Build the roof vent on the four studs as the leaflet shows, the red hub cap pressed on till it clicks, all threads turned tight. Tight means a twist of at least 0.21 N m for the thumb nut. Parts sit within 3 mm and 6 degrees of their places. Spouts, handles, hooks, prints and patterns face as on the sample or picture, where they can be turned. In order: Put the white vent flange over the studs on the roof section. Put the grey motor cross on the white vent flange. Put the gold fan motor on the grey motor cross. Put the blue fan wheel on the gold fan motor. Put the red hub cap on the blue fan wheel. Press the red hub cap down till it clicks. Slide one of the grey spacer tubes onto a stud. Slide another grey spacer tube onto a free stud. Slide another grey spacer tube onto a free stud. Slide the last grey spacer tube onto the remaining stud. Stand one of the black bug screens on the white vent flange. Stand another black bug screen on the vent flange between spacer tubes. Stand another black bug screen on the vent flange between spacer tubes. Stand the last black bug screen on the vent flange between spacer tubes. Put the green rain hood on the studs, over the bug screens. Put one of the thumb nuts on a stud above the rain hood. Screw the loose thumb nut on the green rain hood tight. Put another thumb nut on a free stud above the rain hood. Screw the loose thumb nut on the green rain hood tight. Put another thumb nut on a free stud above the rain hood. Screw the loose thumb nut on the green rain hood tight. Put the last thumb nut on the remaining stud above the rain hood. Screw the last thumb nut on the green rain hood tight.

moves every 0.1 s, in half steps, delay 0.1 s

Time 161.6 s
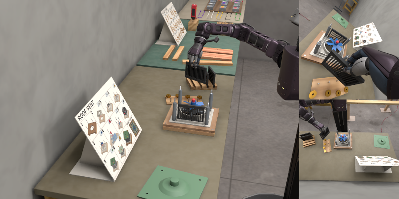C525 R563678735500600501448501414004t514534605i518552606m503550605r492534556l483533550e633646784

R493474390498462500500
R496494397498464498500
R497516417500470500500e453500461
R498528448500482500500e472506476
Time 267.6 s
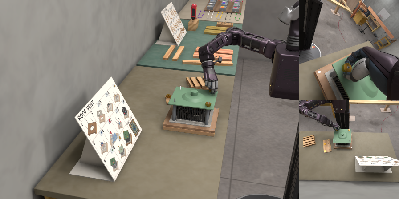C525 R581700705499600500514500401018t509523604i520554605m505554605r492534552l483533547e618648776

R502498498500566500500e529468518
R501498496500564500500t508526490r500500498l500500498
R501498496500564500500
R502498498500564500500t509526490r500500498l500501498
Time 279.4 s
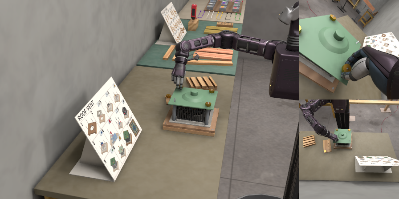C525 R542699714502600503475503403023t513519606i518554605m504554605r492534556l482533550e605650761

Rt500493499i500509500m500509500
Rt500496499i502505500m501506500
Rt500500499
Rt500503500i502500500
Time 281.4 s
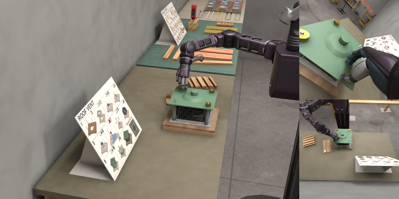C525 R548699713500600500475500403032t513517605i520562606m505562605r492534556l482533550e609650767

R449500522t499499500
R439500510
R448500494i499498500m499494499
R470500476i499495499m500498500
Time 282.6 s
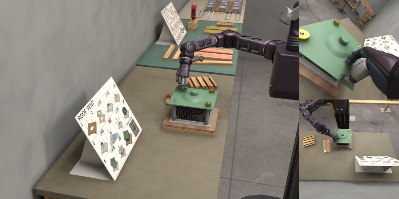C525 R548699713500600500475500403032t513517604i520562606m505561605r492534556l482533550e609650767

R449500522
R439500512m499497499
R448500494m499495498
R470500478i499495499m500499499
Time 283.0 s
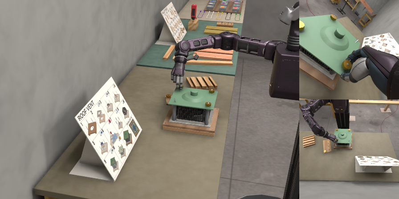C525 R540699717501600500475500403034t513517604i521565606m505563606r492534556l482533550e605653761

R506498463i499498499e497490492
R536498462m500500501e511484520
R554498473i500501500
R563500488
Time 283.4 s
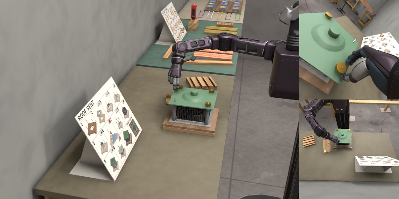C525 R539699712500600500475501403032t511516604i520561605m505562605r492534556l482533550e603651759

R555498501t507505500
R533498517t506506500
R496500529t501502500
R467500534
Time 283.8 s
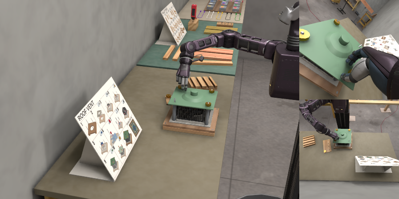C525 R548699713500600500475500403032t513517604i520562605m505561606r492534556l482533550e609650767

R449500522t499499500
R439500510m499497499
R450500494m499494498
R470500476i499495500m500498499
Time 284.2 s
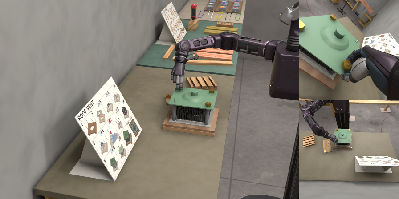C525 R540699717501600500475500403035t513517604i521566605m505563606r492534556l482533550e605652761

R505498465i500498500m501500500e497492492
R534498462m500501500e513484520
R554498473
R563500488i500501500
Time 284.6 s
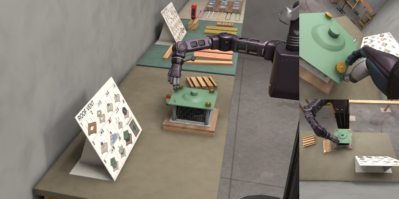C525 R539699713500600500475500403033t511516604i520561605m506561605r492534556l482533550e603651759

R555498501t507505500
R533498517t505507500
R498500529t501502500
R467500534
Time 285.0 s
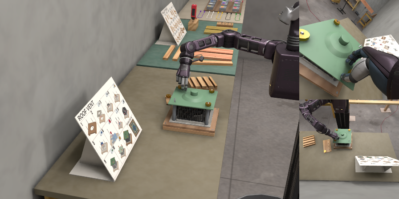C525 R548699713500600500475500403033t513517604i520562605m505562605r492534556l482533550e609650767

R447498523
R439500510
R450502494i499498500m500494500
R470500478i499495500m500498500
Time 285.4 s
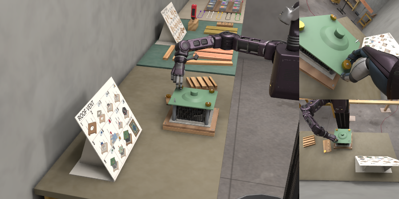C525 R540699717501600500475500403034t513517604i521565606m505563605r492534556l482533550e605652761

R505498465i500499500e497492492
R534496462m500501500e516484522
R554498473
R565498486
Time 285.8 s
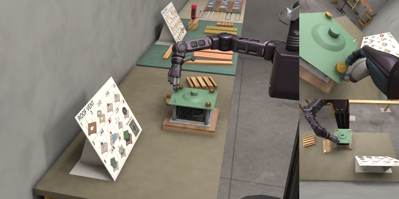C525 R538699713500600500475500403032t511516605i520561605m505561605r492534556l482533550e603651759

R555498501t507505500
R533498517t505506500
R497500531t501502500
R467500534
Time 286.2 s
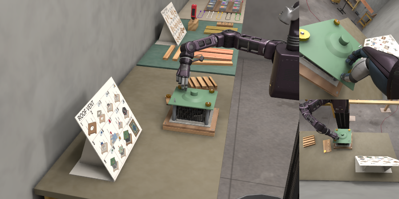C525 R548699713500600500475500403033t513517605i520562605m505562605r492534556l482533550e609650767

R447500523
R439500510m499496499
R452500504m499494499
R476500500t499499500i498495500m500498500
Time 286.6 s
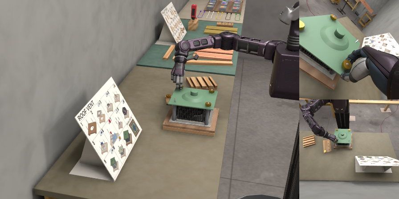C525 R540699717501600500475500403034t513518605i521566606m505563605r492534556l482533550e605652761

Ri499498500
Rm500501500
hold
R501500494i500501500
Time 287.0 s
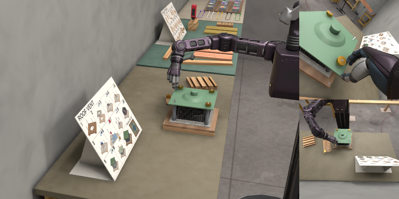C525 R537699718501600500475500403032t513517605i519561606m505561605r492534556l482533550e603653758

R497500480
R501500469
R520498462
R543498467e519484529
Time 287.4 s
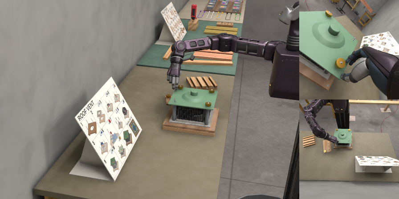C525 R536699715501600500475500403033t512517605i519562606m505562605r492534556l482533550e602653757

R560498480e529478544
R562498496t505503500
R546498511t508507500
R516498526
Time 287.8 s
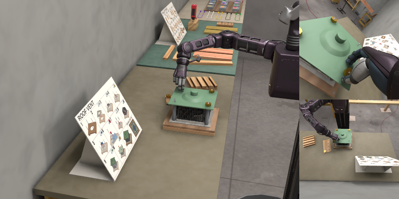C525 R546699712500600500475500403036t510514605i519562606m505562605r492534556l482533550e607650764

R483500531t501501500
R456500529t499500500
R442500515m500499500
R442502503
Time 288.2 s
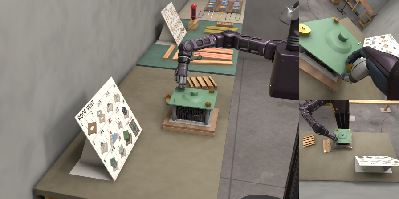C525 R545699717501600500475500403035t513517604i519562606m506566606r492534556l482533550e608651765

R459502484i499496499m500496499
R487498470m500499500
R520496462i500499500e505490507
R545496466e523484533
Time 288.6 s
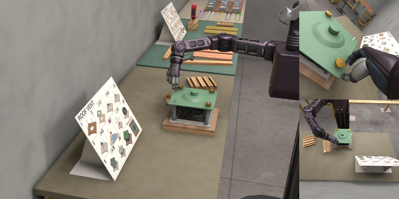C525 R536699715501600500475500403032t513517604i519562605m506561605r492534556l482533550e602653757

R560498480e532486546
R562500494t505502500e534492547
R546498509t508506500e526494536
R518500523t503504500
